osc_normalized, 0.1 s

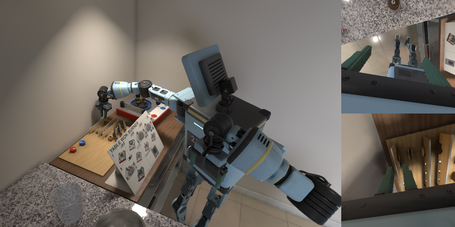R 290 -807 964, 4 -7 -100, -48 88 -8, 20. L 326 166 1287, 0 0 -100, 0 -100 0, 110. Base. Camera 762 402 1825, -59 -60 -54, -76 65 10

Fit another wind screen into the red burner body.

[0.003, -0.002, -0.013, 0.000, 0.000, -0.008, 0.63, 0.000, 0.000, 0.000, 0.000, 0.000, 0.000, -1.00, 0.000, 0.000, 0.000]
